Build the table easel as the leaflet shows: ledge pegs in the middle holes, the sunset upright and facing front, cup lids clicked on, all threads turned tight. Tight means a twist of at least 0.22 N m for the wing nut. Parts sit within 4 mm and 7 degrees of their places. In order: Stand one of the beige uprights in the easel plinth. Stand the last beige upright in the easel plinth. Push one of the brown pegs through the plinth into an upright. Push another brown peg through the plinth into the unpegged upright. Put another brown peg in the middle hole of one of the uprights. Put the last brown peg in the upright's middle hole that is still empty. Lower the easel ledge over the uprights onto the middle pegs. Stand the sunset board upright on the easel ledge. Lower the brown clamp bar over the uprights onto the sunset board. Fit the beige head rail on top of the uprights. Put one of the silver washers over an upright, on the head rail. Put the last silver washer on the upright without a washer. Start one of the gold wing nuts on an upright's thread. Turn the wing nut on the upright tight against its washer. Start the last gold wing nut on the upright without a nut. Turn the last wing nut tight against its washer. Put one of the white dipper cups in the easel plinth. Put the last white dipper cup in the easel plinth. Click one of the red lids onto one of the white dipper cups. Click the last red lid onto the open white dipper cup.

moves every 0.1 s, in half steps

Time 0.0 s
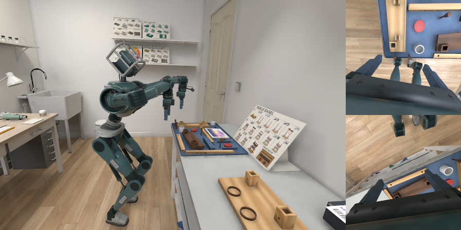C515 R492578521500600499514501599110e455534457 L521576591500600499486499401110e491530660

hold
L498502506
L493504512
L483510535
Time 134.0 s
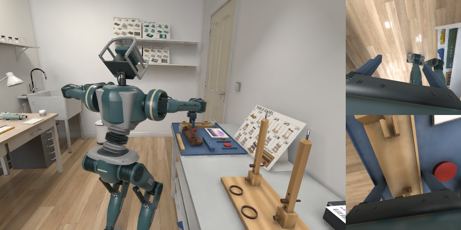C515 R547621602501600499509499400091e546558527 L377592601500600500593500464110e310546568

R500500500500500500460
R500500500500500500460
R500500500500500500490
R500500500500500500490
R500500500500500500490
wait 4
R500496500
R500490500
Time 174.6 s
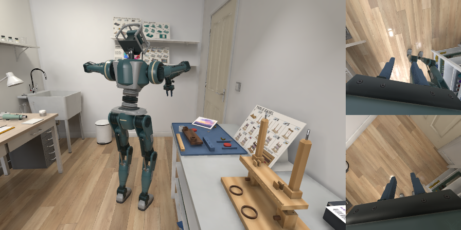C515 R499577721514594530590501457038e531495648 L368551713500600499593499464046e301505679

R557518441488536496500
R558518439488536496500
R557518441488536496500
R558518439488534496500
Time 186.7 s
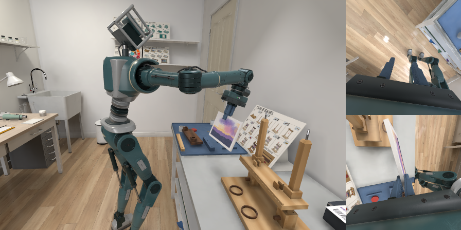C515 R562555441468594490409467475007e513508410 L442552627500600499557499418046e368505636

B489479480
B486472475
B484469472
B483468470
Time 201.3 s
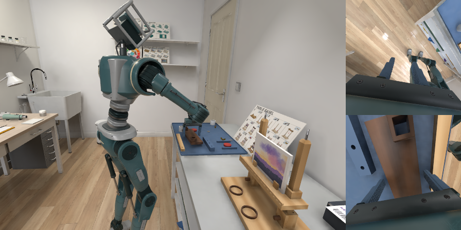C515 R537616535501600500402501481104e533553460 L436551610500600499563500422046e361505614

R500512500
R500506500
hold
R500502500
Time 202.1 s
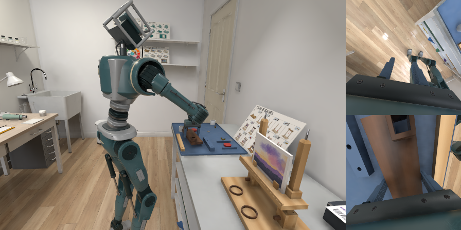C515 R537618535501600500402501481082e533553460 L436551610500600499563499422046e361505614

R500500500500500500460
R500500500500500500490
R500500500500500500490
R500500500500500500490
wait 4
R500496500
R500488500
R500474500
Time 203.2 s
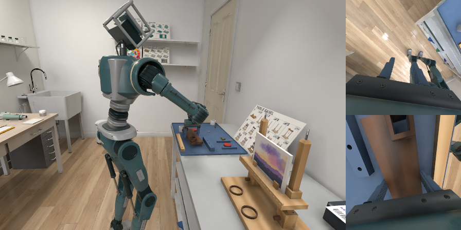C515 R537617535501600500402501481081e533553460 L436551610500600499563500422046e361505614

R500462500
R502454491500496500500
R505452478499488502500
R507456459499478502500
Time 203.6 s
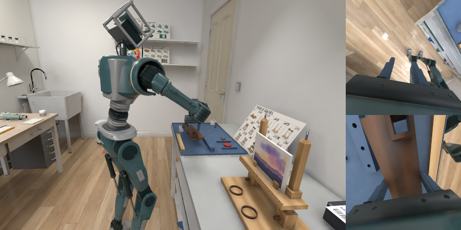C515 R537608532501600500403501477081e535550457 L436551610500600499563499422046e361505614

R509460446500470500500
R511462437500466500500
R512464436500464500500
R514464434500464500500
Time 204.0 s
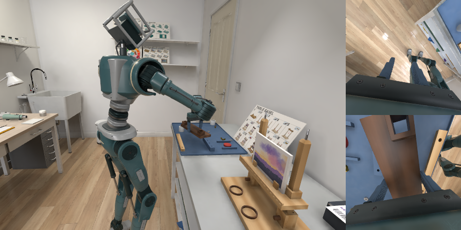C515 R540600520501600500411501454081e538544444 L436551610500600499563499422046e361505614

R512464433497464500500
R512464433497462500500
R512464433500462500500
R514464434500464500500
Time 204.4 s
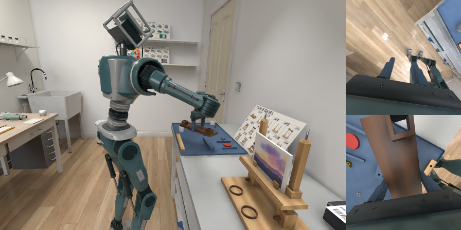C515 R542592505500600500428500431081e538535430 L436551610500600499563499422046e361505614

R512466433499464502500
R513464432499464502500
R515464433500464500500
R514464434500462500500
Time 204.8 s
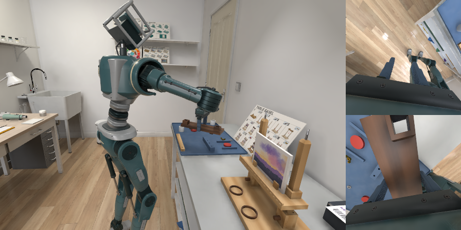C515 R545585490500600500450500414081e534525416 L436551610500600499563499422046e361505614

R512464433500462500500
R512464433500464500500
R512464433500464500500
R512464433500464500500
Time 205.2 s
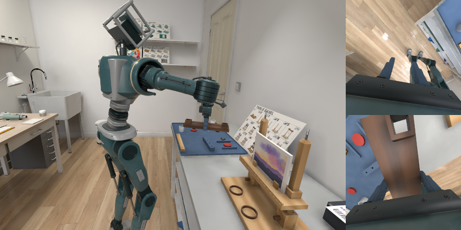C515 R548577476500600500476500403081e527514404 L436551610500600499563499422046e361505614

R512464433498462499500
R512464433498462499500
R512464433500464500500
R515464433500464500500
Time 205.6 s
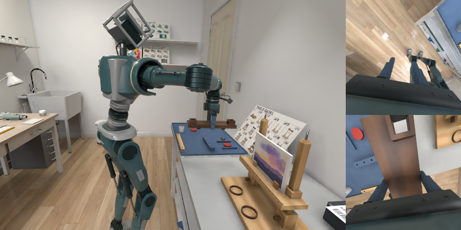C515 R550570461500600499504499400081e517503395 L436551610500600499563499422046e361505614

R515464433500462500500e454464474
R512464433500462500500
R512464433500464500500
R512464433497464500500
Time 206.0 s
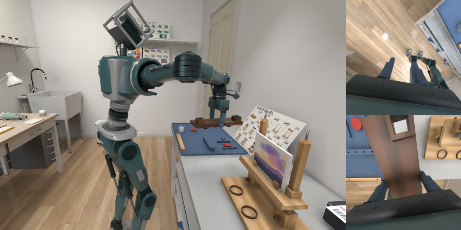C515 R553562446499600500531500405081e506494389 L436551610500600499563499422046e361505614

R512464433497462500500
R512464433500462500500
R512464433500464500500
R512464433500464500500
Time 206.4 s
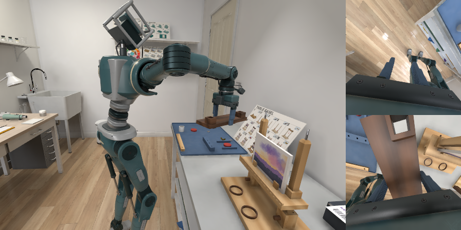C515 R556555434499600499554500416081e498489387 L436551610500600499563499422046e361505614

R514464434500462500500
R512464433500462500500e473496492
R512464433498462499500e478500493
R512464433498462499500e484500495
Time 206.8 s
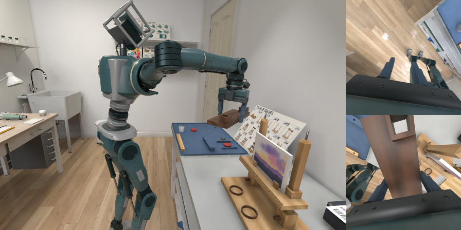C515 R559547417499600499578500437081e492488385 L436551610500600499563499422046e361505614

R512464433500464500500
R512464433500464500500
R514464434500462500500
R514464434498462499500
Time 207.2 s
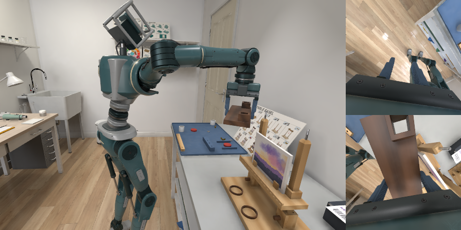C515 R562539402499600499592501461081e489488384 L436551610500600499563499422046e361505614

R514464434498462499500
R512462433500462500500
R511464435499464502500
R511468440497468500500
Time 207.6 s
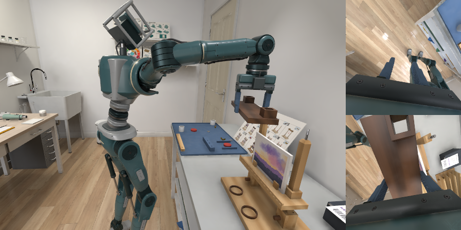C515 R564531388499600499599501488081e491488384 L436551610500600499563499422046e361505614

R511472450498472499500
R507480465500480500500
R502490481500488500500
R501496493
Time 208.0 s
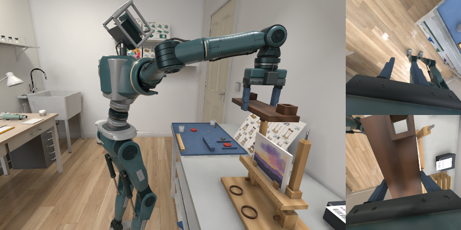C515 R566527380499600499600501503081e493488385 L436551610500600499563500422046e361505614

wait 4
R500498500
hold
hold
R504498501
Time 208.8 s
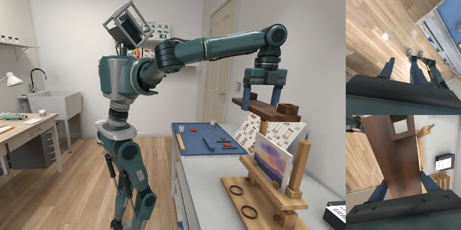C515 R566527380499600499600501504081e493488385 L436551610500600499563500422046e361505614

R513500500
R527500501
R542502502
R553504504498498499500
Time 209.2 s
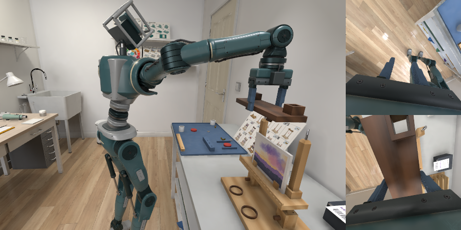C515 R572527380499600499600501504081e499489387 L436551610500600499563500422046e361505614

R556504503e557510525
R552510502e556506526
R544518502500500500500e547510524
R528532500
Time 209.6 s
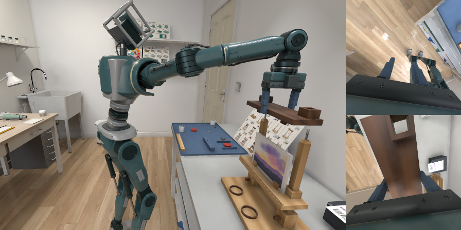C515 R583530380499600499600501505081e511491393 L436551610500600499563500422046e361505614

R513544500
R504546501
R502544501
R500536500
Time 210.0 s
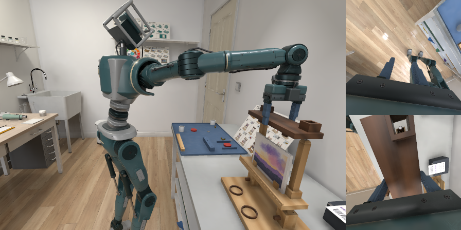C515 R585539380499600498600501505081e511493392 L436551610500600499563500422046e361504614

R498524499
R497514500
R499506502
R500500500
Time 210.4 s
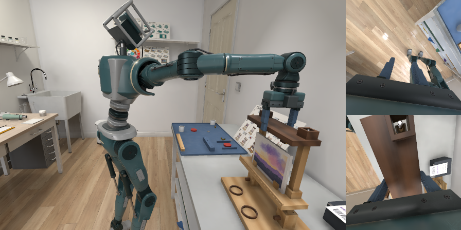C515 R584544380499600498600501505081e511493392 L436551610500600499563500422046e361504614

hold
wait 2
R500500500
R500504500
R500514500
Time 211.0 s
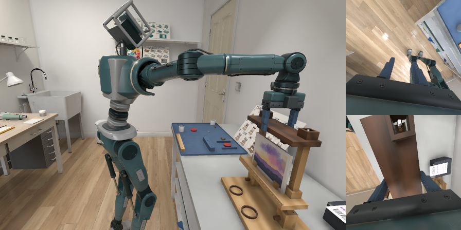C515 R585545380499600498600501505081e511494392 L436551610500600499563500422046e361504614

R500522500
R500526500
R500526500
R499524502
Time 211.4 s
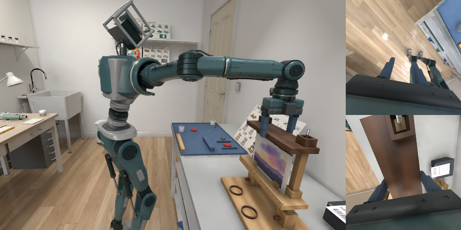C515 R585551380499600499600501505081e511494392 L436551610500600499563500422046e361504614

R499522502
R500518500
R500514500
R500508500
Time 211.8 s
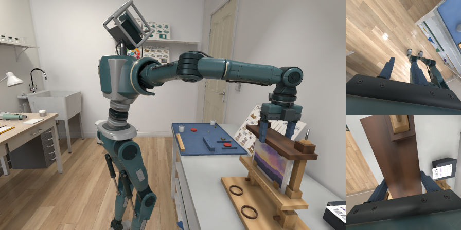C515 R585555380499600499600501505081e511495392 L436551610500600499563500422046e361504614

R500504500
hold
hold
R500500500500500500518
